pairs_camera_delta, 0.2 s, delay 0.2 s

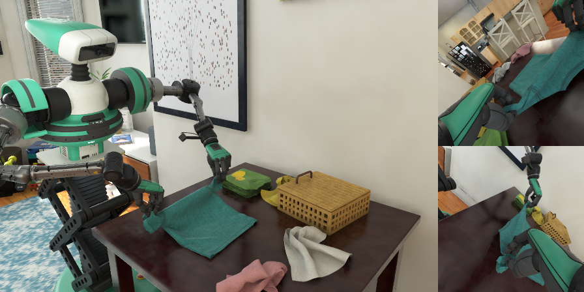R -213 204 1051, 6 94 33, 63 -29 72, 0, tips 16 42 122, 23 57 124, 6 57 124, -10 43 56, -22 42 51. L -2 124 1284, 13 98 13, -46 -6 89, 0, tips 16 -43 122, 23 -58 125, 6 -58 124, -10 -43 56, -22 -42 51. Camera 1352, -3 -95 -32

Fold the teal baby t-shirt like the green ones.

R: position x=+1 y=-1 z=-1 thumb thumb_x=+1 thumb_y=+9 thumb_z=-4 index index_x=-1 index_y=-5 index_z=-2 middle middle_x=+0 middle_y=-4 middle_z=-2 ring ring_x=+0 ring_y=+0 ring_z=+0 little little_x=+0 little_y=+0 little_z=+0 | L: position x=+0 y=+0 z=+0 thumb thumb_x=+0 thumb_y=-10 thumb_z=-4 index index_x=-1 index_y=+6 index_z=-2 middle middle_x=+0 middle_y=+6 middle_z=-2 ring ring_x=+0 ring_y=+0 ring_z=+0 little little_x=+0 little_y=+0 little_z=+0
